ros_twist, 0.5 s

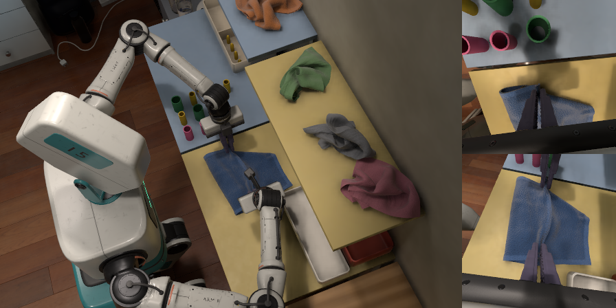R 437 14 40, -3 50 -87, 100 5 0, 6. L 423 203 38, 1 -14 -99, 100 5 0, 7. Base. Camera 267 -600 1515, 9 46 -88, 93 -35 -9

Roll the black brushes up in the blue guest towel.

right_twist: {linear: {x: -0.033, y: -0.002, z: 0.056}, angular: {x: 0.00, y: 0.00, z: 0.00}}
right_gripper: {position: 0.000}
left_twist: {linear: {x: -0.032, y: -0.002, z: 0.057}, angular: {x: 0.00, y: 0.00, z: 0.00}}
left_gripper: {position: 0.004}
cmd_vel: {linear: {x: 0.000, y: 0.000}, angular: {z: 0.000}}
